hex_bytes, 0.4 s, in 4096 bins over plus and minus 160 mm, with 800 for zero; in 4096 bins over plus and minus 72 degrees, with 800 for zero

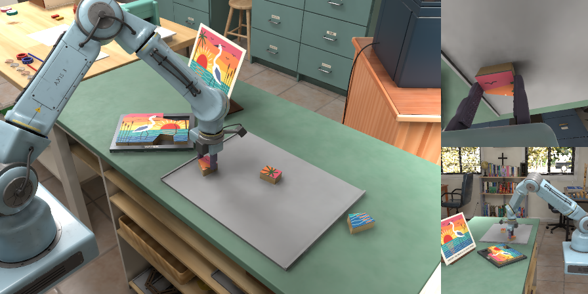R -28 715 899, 0 100 0, 63 0 -77, 48. Base. Camera 754, 0 59 81, 100 1 0

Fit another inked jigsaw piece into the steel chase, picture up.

7F9805739800800800782800800800
